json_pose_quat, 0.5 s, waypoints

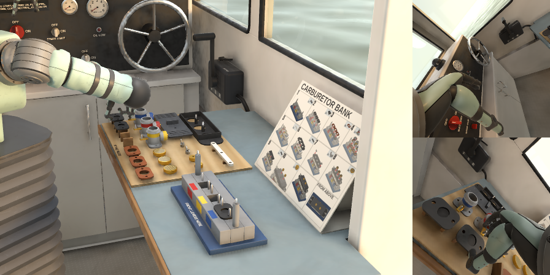R 452 -103 68, 0 0 -100, 84 -54 0, 35, tips 13 6 94, 13 72 94, 5 37 62. L 440 371 382, 0 0 -100, -100 0 0, 81, tips 13 10 103, 18 -89 104, 3 -89 105. Base. Camera -817 -1516 786, 72 58 -39, 63 -78 0
{"right": {"position": [0.452, -0.103, 0.068], "rotation": [0.001, 0.877, 0.481, 0.000], "gripper": 0.035, "thumb": [0.013, 0.006, 0.094], "index": [0.013, 0.072, 0.094], "middle": [0.005, 0.037, 0.062]}, "left": {"position": [0.440, 0.371, 0.382], "rotation": [0.001, -0.707, 0.707, 0.000], "gripper": 0.081, "thumb": [0.013, 0.010, 0.103], "index": [0.018, -0.089, 0.104], "middle": [0.003, -0.089, 0.105]}, "base": [0.000, 0.000, 0.000]}

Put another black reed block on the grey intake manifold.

{"right": {"position": [0.452, -0.105, 0.039], "rotation": [0.001, 0.877, 0.481, -0.003], "index": [0.013, 0.073, 0.095]}, "left": {"position": [0.441, 0.371, 0.382]}}
